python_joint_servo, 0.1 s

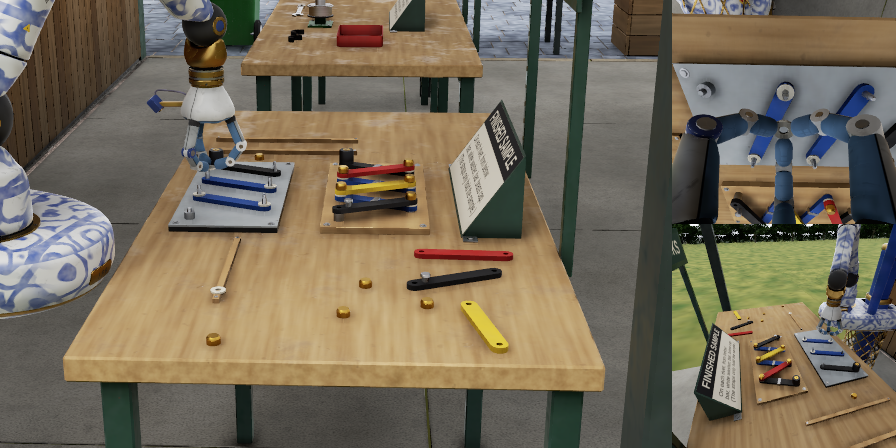R joints -52 26 13 111 -9 45 -6, 254 379 929, 0 -1 -100, 23 97 -1, 16, tips 0 -16 132, 14 8 132, -14 8 132. Torso joints 538. Base. Camera 1043 -1329 1491, -29 90 -34, 95 31 0
arm.servo_j([-0.906, 0.449, 0.235, 1.933, -0.149, 0.783, -0.113])
arm.gripper.move(0.016)
arm.move_thumb(0.000, -0.016, 0.132)
arm.move_index(0.014, 0.008, 0.132)
arm.move_middle(-0.014, 0.008, 0.132)
torso.move(0.538)
base.move(0.000, 0.000, 0.000)

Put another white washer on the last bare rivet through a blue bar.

arm.servo_j([-0.981, 0.526, 0.257, 1.819, -0.173, 0.819, -0.079])
arm.gripper.move(0.001)
arm.move_thumb(0.000, -0.013, 0.131)
arm.move_index(0.010, 0.006, 0.129)
arm.move_middle(-0.010, 0.006, 0.130)
